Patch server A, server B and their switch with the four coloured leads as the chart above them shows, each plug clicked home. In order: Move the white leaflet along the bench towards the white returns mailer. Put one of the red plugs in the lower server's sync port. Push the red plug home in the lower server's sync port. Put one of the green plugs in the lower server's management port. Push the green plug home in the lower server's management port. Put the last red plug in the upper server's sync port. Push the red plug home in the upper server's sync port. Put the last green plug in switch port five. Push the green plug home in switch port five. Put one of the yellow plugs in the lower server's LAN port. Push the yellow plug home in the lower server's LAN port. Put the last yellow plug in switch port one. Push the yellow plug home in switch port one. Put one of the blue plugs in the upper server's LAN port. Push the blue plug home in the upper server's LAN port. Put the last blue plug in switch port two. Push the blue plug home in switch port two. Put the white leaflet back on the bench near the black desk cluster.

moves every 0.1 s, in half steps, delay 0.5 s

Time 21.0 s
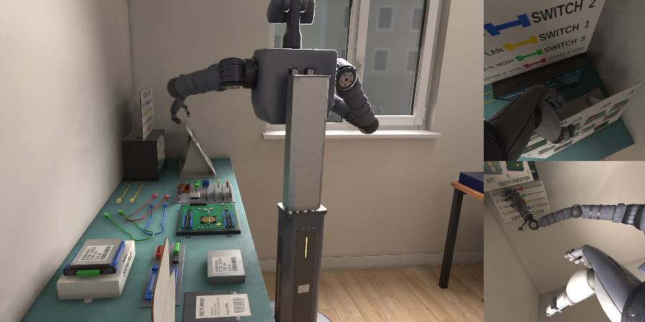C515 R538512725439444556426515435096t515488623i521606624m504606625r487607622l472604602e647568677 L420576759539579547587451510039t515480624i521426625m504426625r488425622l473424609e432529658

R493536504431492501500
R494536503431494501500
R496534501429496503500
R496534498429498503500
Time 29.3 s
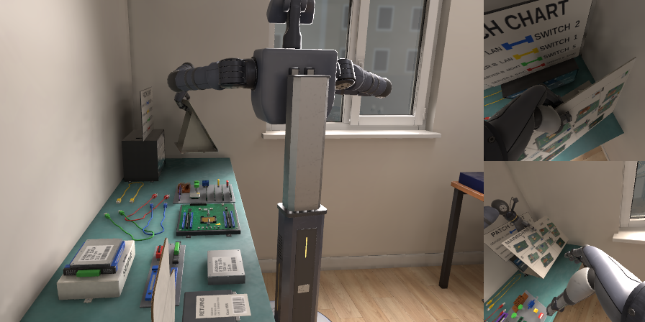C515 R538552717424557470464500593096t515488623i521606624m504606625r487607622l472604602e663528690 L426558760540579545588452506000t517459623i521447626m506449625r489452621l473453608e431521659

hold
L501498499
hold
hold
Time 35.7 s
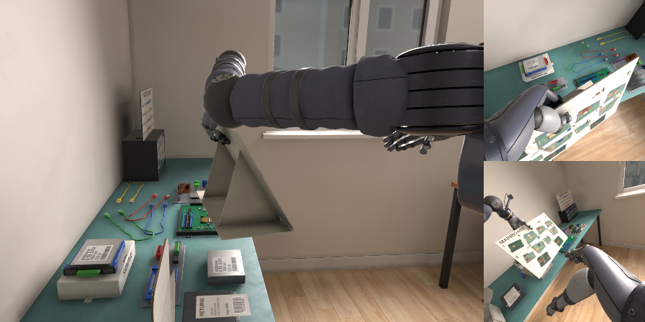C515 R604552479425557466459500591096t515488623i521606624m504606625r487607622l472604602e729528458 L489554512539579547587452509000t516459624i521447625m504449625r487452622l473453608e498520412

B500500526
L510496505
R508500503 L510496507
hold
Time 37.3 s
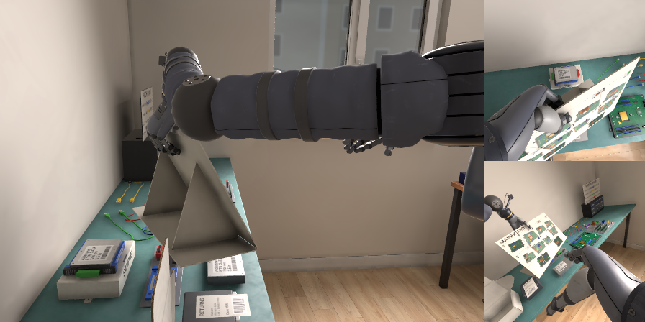C515 R580552471434557451440500580096t515488623i521606624m504606625r487607622l472604602e707528478 L461554480528579554583452528000t516459624i521447625m505450625r487452622l473453608e491520384

L467426479500532500500
L466422477500532500500
L464424473500532500500
L461432460500532500500
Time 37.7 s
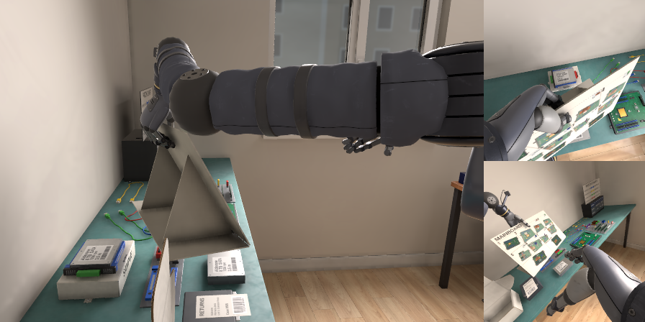C515 R580552471434557451440500580096t515488623i521606624m504606625r487607622l472604602e707528478 L458548478533579551585451520000t516459624i521447625m505450625r487452622l473453608e491518384

L458442446500532500500
L456462429500524500500
L457482415500516500500
L457504406500512500500
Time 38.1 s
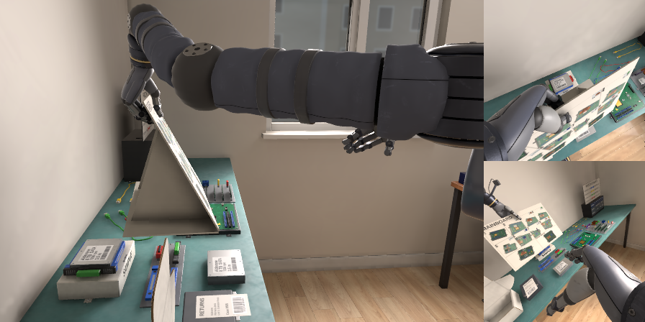C515 R580552471434557451440500580096t515488623i521606624m504606625r487607622l472604602e707528478 L450530472545579541587452497000t516459624i521447625m505450625r487452622l473453608e492506387

L462518405500510500500
L464524405500510500500
L469524407499510499500e483518431
L476524406e485520427
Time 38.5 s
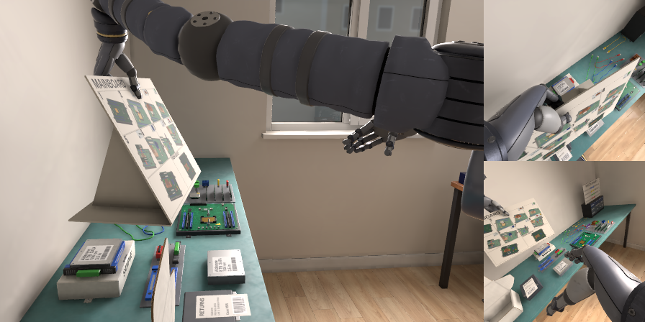C515 R580552472434557451440500580096t515488623i521606624m504606625r487607622l472604602e707528478 L441522457552579532585452481000t516459624i521447625m505450625r487452622l473453608e492499385

L483524404e488528416
L487524400501492499500e490534403
L492522399501482499500e496530392
L496526398499476499500
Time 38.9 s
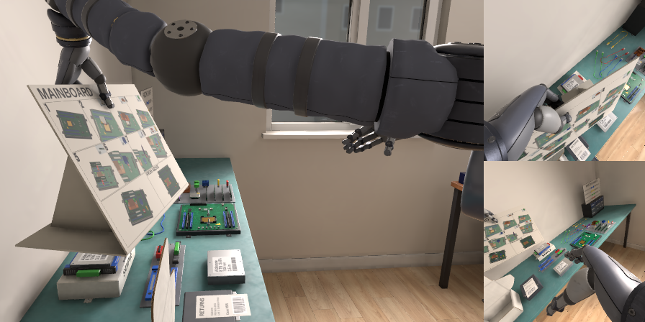C515 R580552471434557451440500580096t515488623i521606624m504606625r487607622l472604602e707527478 L432527437554579527584452474000t516459624i521447625m505450625r487452622l473453608e487504370

L500526400499476499500t502456471
L504528401500476500500
L504536407500476500500
L498552418500480500500
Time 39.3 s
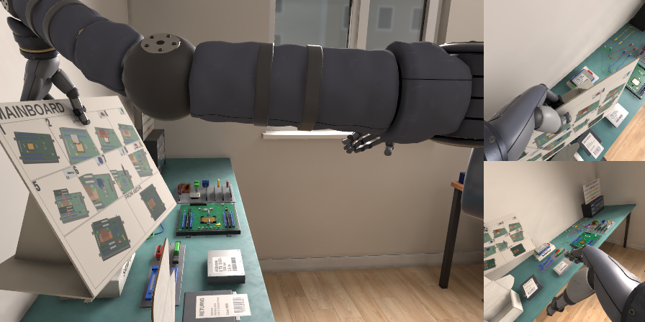C515 R580552471434557451440500580096t515488623i521606624m504606625r487607622l472604602e707528478 L428533416553579531585452479000t516459624i521447625m505450625r487452621l473453608e484511349

L493570433500488497500
L489586458500496497500
L485594484500502500500
L484598501500506500500
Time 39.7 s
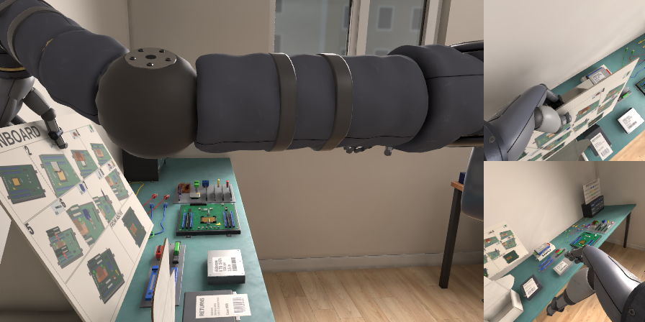C515 R580552471434557451440500580096t515488623i521606624m504606625r487607622l472604602e707528478 L428540394546580540588452495000t516459624i521447625m505450625r487452621l473453608e488514326

L486596508500506500500
L486586508500506500500
L488572505
L491554502499502501500
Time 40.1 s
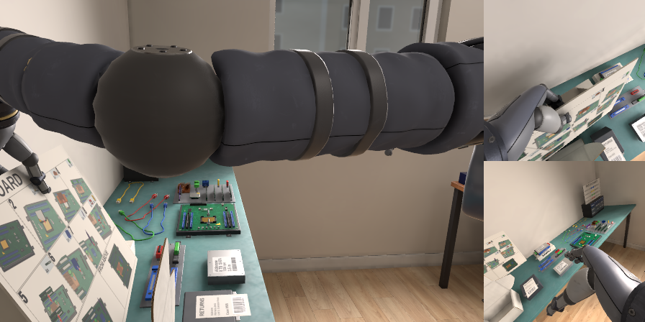C515 R580552471434557451440500580096t515488623i521606624m504606625r487607622l472604602e707528478 L426555385544579542587451500000t516460624i521447625m505450625r487452621l473453608e491514317

L494540503499502501500
L497526503500502500500
L499516501
L499508501
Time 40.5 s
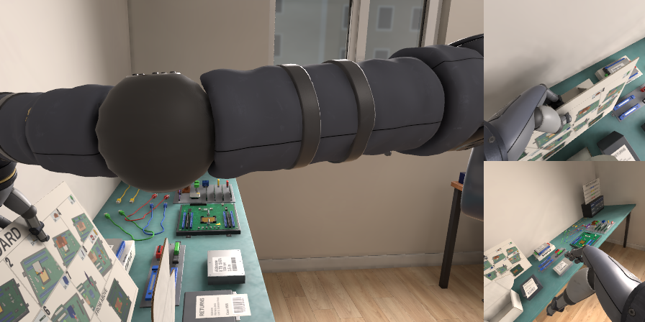C515 R580552471434557451440500580096t515488623i521606624m504606625r487607622l472604602e707528478 L423576386546579540587451495000t516460624i521447625m505450625r487452621l473453608e490518321

L500504500
hold
hold
hold
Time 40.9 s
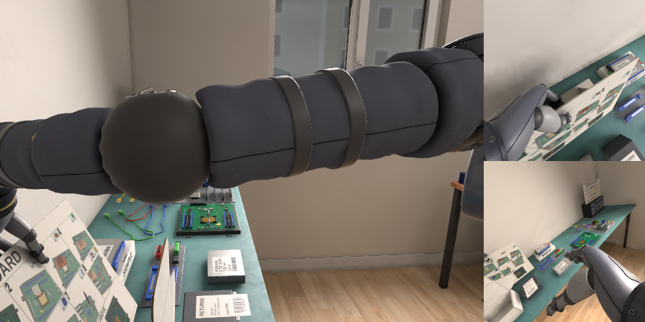C515 R580552471434557451440500580096t515488623i521606624m504606625r487607622l472604602e707528478 L421584387547579540587452494000t516460624i521447625m505450625r487452621l473453608e489522325

L500500500
L501506501
L503512500
L501516499e497498506
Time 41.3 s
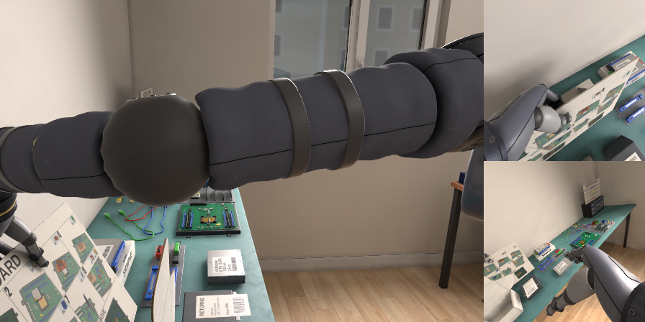C515 R580552471434557451440500580096t515488623i521606624m504606625r487607622l472604602e707528478 L421586387546579540587452494000t516460624i521447625m505450625r487452621l473453608e489523326

L500516500499502499500
L501514501
L501514501
L501510499
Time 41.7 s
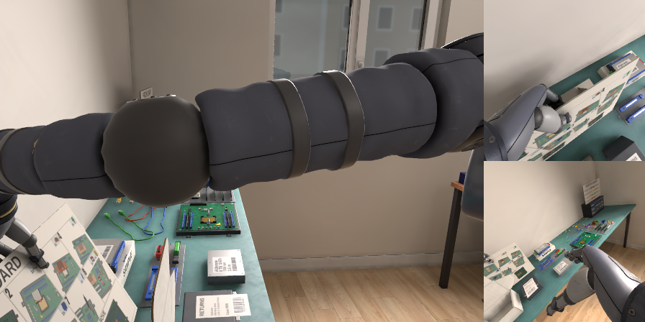C515 R580552471434557451440500580096t515488623i521606624m504606625r487607622l472604602e707528478 L421587387546579540587452494000t516460624i521447625m505450625r487452621l473453608e489523326

L501506499
L501504499
hold
hold
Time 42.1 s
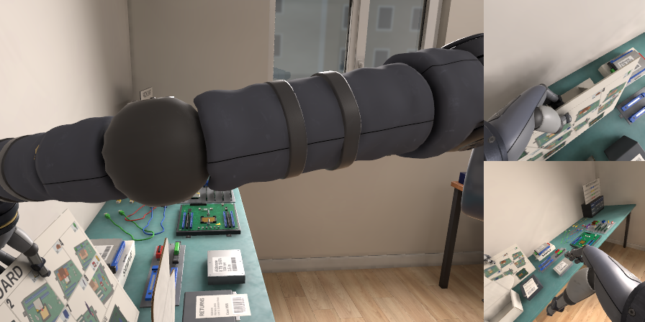C515 R580552471434557451440500580096t515488623i521606624m504606625r487607622l472604602e707528478 L421591387547579539587451494000t516460624i521447625m505450625r487452622l473453608e488524328

L501498501
hold
hold
hold
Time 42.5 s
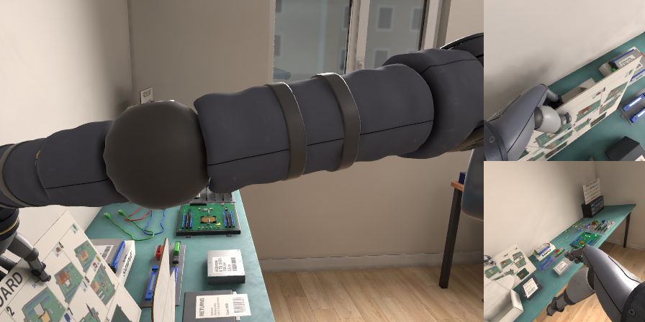C515 R580552471434557451440500580096t515488623i521606624m504606625r487607622l472604602e707528478 L421592387547579539587451494000t516460624i521448625m505450625r487452622l473453608e488524328

L501500501t499475489i499515493m500509495r501503499
L501500501500500503500t500499500i500501500m500501500r500501500
Lt500501500i500498500m500498500r500498500l500498500
Lt500502500i499497500m500497500r500497500l500497500
Lt500503499i500496499m500496499r500495500l499496500
Lt499507500i500492500m501490500r500488500l499488501
Lt499515500i500482500m501479500r500477501l500482501
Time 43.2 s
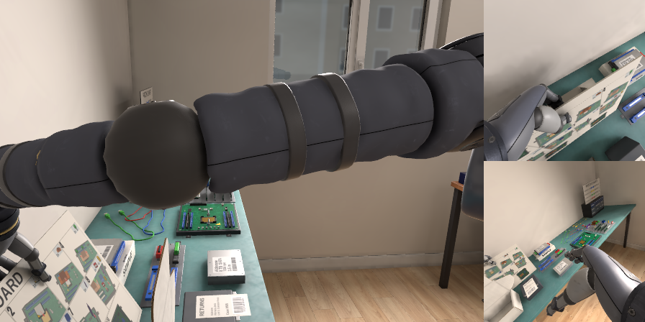C515 R580552471434557451440500580096t515488623i521606624m504606625r487607622l472604602e707528478 L421593387547579539587451494000t516460624i521448625m504450625r487452622l473453608e488524328

Lt499516500i500478499m500480499r500482500l500478501
Li500488500m499488500l500487500
L499500499i500497500r500495499l500490500
L496496496i500503501
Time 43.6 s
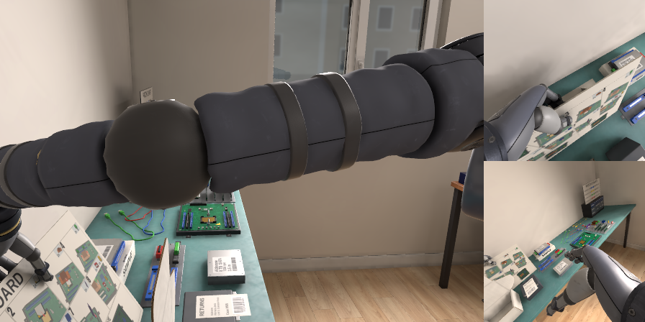C515 R580552471434557451440500580096t515488623i521606624m504606625r487607622l472604602e707528478 L421593387546580539588452494004t516463624i521443625m504445625r487448622l473449608e488524327

L493490493m500501500
L489480488
L485472487
L481466482
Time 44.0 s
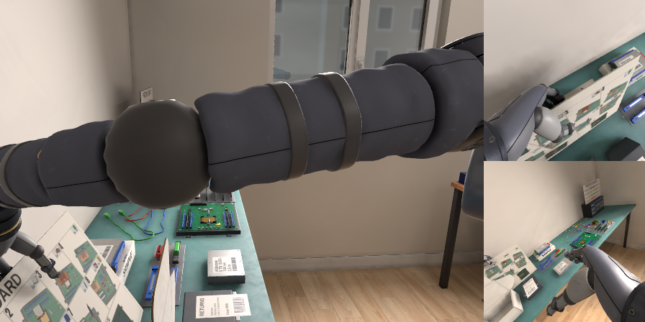C515 R580552471434557451440500580096t515488623i521606624m504606625r487607622l472604602e707528478 L421592387546580539588452494040t515479624i521423625m504425625r487428622l472428609e488524327

L481462482
L479464484
L482470486
L488478490
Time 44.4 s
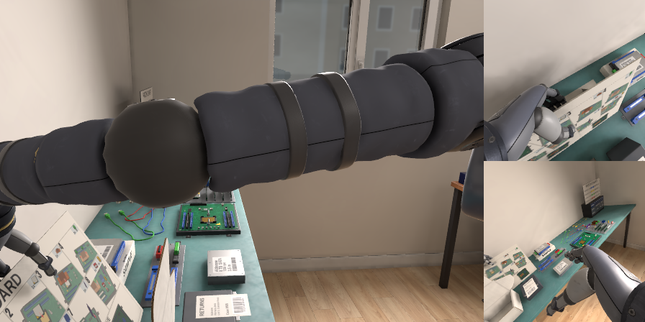C515 R580552471434557451440500580096t515488623i521606624m504606625r487607622l472604602e707528478 L419589385546580539588452494040t515481624i521426625m504426625r487425622l473424610e488523328

L492484491
L495488494
L496492496
L497494497
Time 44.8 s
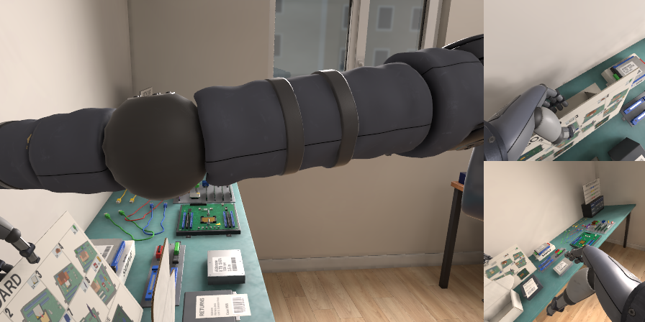C515 R580552471434557451440500580096t515488623i521606624m504606625r487607622l472604602e707528478 L415582381546580539588452494040t515481624i521426625m504426625r487425622l473424610e487522330

hold
hold
hold
hold
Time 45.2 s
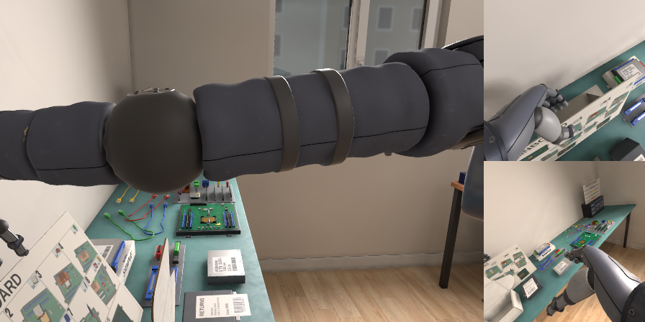C515 R580552471434557451440500580096t515488623i521606624m504606625r487607622l472604602e707528478 L413578380546580539588452494040t515481624i521426625m504426625r487425622l473424610e487522331

L500484500t500496500i500505500m500504500r500505500l500503500
L500466500
L500444500t500496500m500504500l500504500
L501430499t501496500i500503500m500501500
L501424499t502483496i500509498m500504499
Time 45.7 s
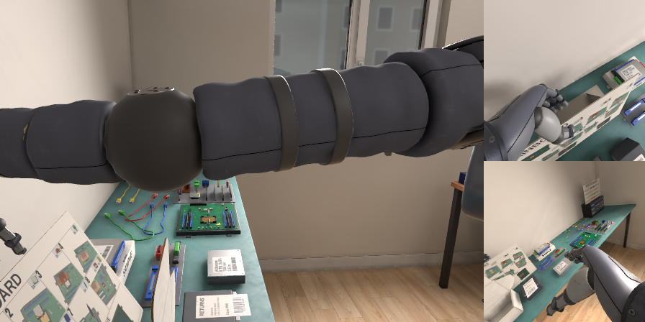C515 R580552471434557451440500580096t515488623i521606624m504606625r487607622l472604602e707528478 L412578380546580539588452494040t515481624i521426625m504426625r487425622l473424610e487522332

L500428500t500497500i500503500m500501500
L499440501t499503501i500498500
L500454503
L501470501
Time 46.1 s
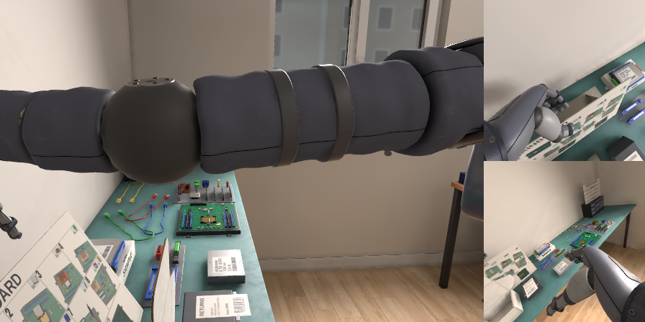C515 R580552471434557451440500580096t515488623i521606624m504606625r487607622l472604602e707528478 L412567380546580539588452494031t515476624i521431626m504430625r487430622l472428610e487518331

L500480500
L500488500
L500494500
hold
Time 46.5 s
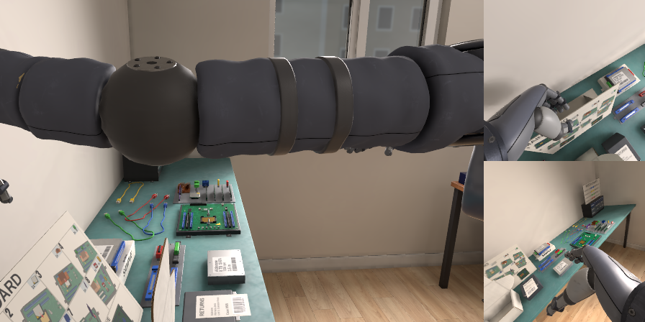C515 R580552471434557451440500580096t515488623i521606624m504606625r487607622l472604602e707528478 L412555380546580539588453494025t515473624i521433625m504431625r487430622l472428610e486515332

hold
hold
hold
B500500499
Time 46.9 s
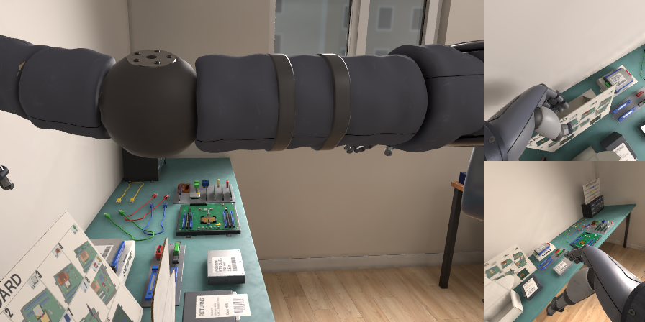C515 R580552471434557451440500580096t515488623i521606624m504606625r487607622l472604602e707528478 L412551380546580539588452494029t515475624i521431625m504431625r487430622l472428610e486514333

B500500489
B500500472
L501498504 B500500456
L504496507 B500500451
R507500505 B500500459
R504500502 B500500476
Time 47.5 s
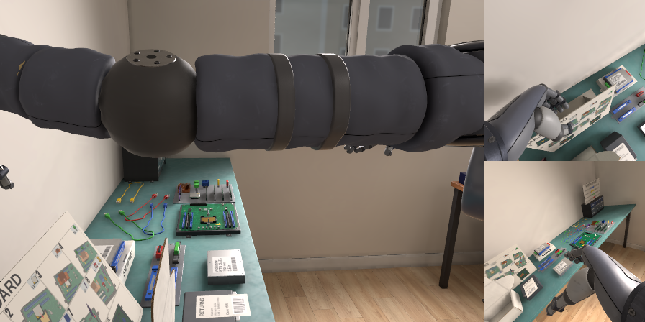C515 R581552471434557452441500581096t515488623i521606624m504606625r487607622l472604602e708528477 L412551381547580538588452493029t515475624i521431625m504431625r487430622l472428610e486514334

L499502493 B501500493
R492498491 L495504488 B505500500
B511500499
B518500495
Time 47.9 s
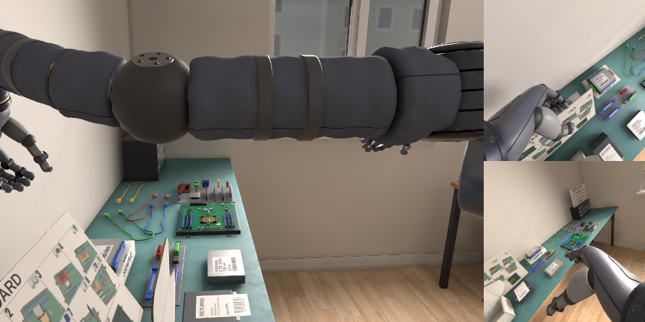C515 R596552477428557461452500588096t515488623i521606624m504606625r487607622l472604602e723528465 L417550411551580532586452481029t515475624i521431625m504431625r487430622l472428610e483514353

B523500492
B529500491
B534500489
R499500501 B539500488
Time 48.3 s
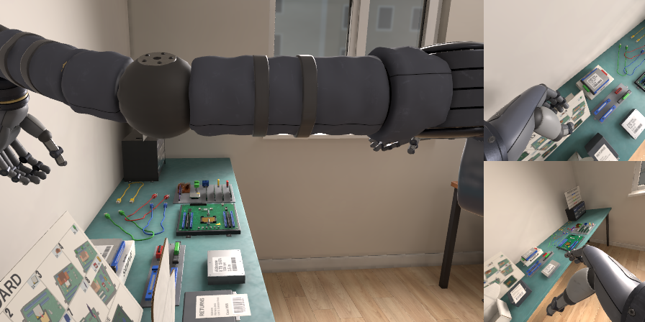C515 R597551477427557462453500589096t515488623i521606624m504606625r487607622l472604602e724528464 L417550413552580531586452480029t515475624i521431625m504431625r487430622l472428610e482514355

B544499486
B549499485
B553499484
B557499484
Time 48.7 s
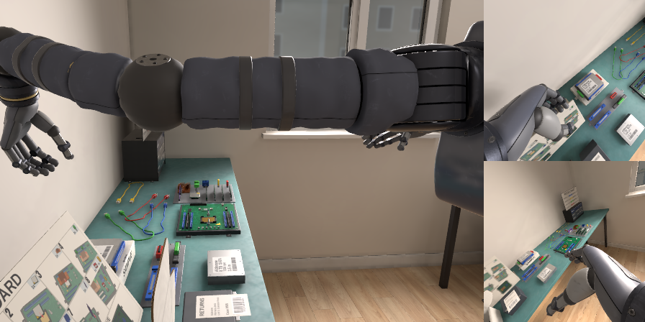C515 R595552491426557464456500590096t515488623i521606624m504606625r487607622l472604602e721528474 L413550432552580530585452478029t515475624i521431625m504431625r487430622l472428610e477514372

B560499482
B563499482
B566499481
L500500503 B569499480
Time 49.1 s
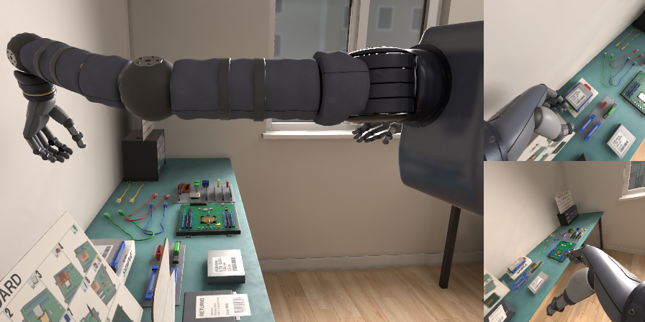C515 R593552508425557467459500591096t515488623i521606624m504606625r487607622l472604602e719528485 L409550456554580528584452474029t515475624i521431625m504431625r487430622l472428610e472514391

B571499479
R503502503 B572498478
B573498477
B573498479
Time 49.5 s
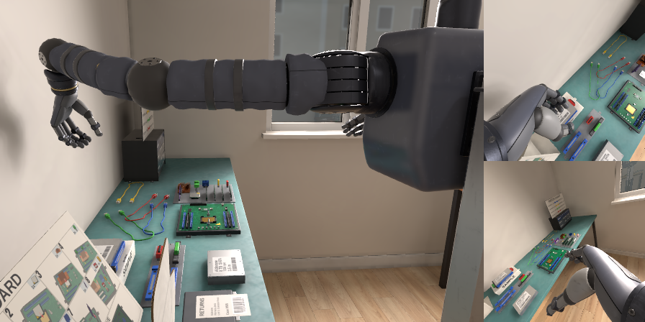C515 R591552535423557471464500593096t515488623i521606624m504606625r487607622l472604602e716528504 L405550493555580525583452470029t515475624i521431625m504431625r487430622l472428610e464514423

B573499480
B572498479
B571498478
B570498480
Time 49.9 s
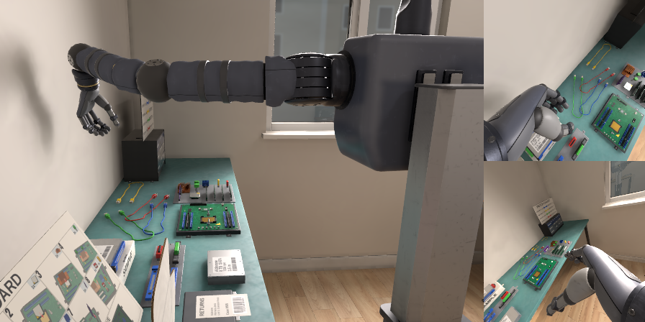C515 R592552570421557477472500596096t515488623i521606624m504606625r487607622l472604602e714528532 L403551543557580520580452463029t515475624i521431625m504431625r487430622l472428610e455514473

B568499482
L500498497 B565499482
B563499481
R499498496 B560499482
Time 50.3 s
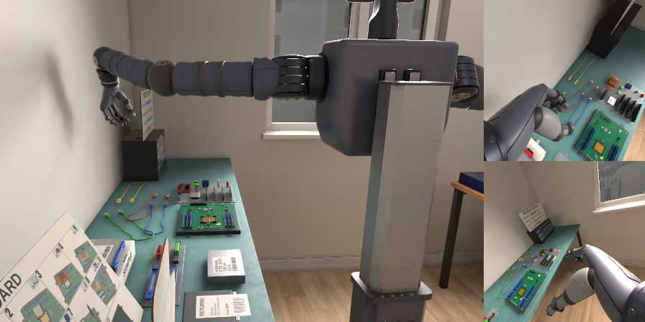C515 R594552601420557482478500598096t515488623i521606624m504606625r487607622l472604602e713528555 L404551587558580516577452458029t515475624i521431625m504431625r487430622l472428610e452514514

B555499483
B551499485
B547499486
B543499488
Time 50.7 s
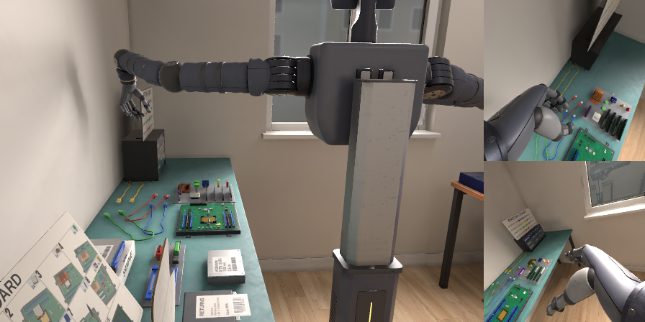C515 R597552627419557486483500599096t515488623i521606624m504606625r487607622l472604602e713528572 L406551622559580513575452455029t515475624i521431625m504431625r487430622l472428610e451514542

B537499489
B532499492
B527500494
B521500495
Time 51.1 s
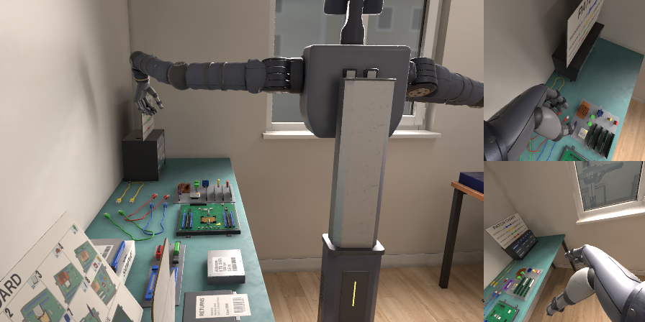C515 R602552653419557491489500599096t515488623i521606624m504606625r487607622l472604602e715528594 L411551659559580510573452450029t515475624i521431625m504431625r487430622l472428610e451514580

B515500495
B509500495
hold
hold
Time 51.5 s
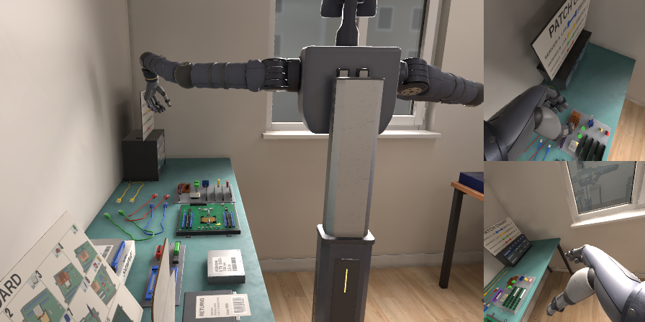C515 R606552667418557493492500600096t515488623i521606624m504606625r487607622l472604602e717528605 L415551678560580508571452448029t515475624i521431625m504431625r487430622l472428610e452514599

hold
hold
hold
hold
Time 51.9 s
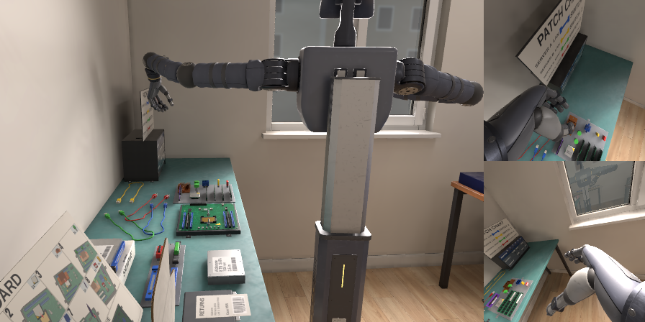C515 R607552671418557494492500600096t515488623i521606624m504606625r487607622l472604602e717528608 L416551684560580508571452448029t515475624i521431625m504431625r487430622l472428610e453514604

Lt500501500i500498501
Lt500509501i499489502m500508496r501506497l500502499
Lt500522502i497476502m501521478r501522485l503515495
Lt500531499i495469498m502523463r502528467l506529480
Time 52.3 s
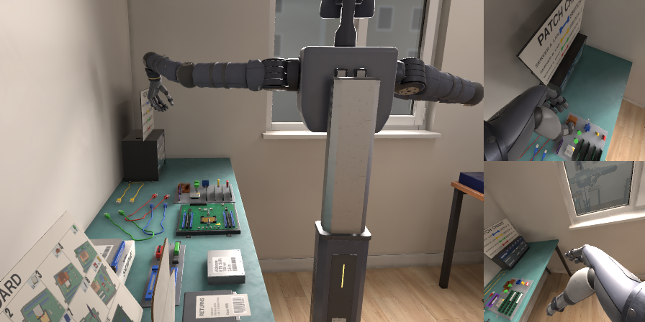C515 R607552670418557494493500600096t515488623i521606624m504606625r487607622l472604602e717528608 L416550684560580508571452448029t515475624i521431625m504431625r487430622l472428610e453514605

Lt500528497i495474496m502514460r502523454l506529463
Li497486496m501504474r502509460l503519460
Lt501508498m500502488r501502481l500504472
L499500499m500501493r500500495l501500489
